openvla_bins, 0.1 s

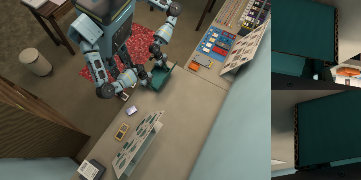R 135 -17 1197, 55 66 51, 59 -74 32, 9. L 260 -176 1255, 55 65 52, 58 -75 31, 9. Base. Camera 1120, -3 -40 -92

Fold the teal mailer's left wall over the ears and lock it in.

128 128 128 128 128 128 0 128 129 129 127 128 128 0 128 128 128
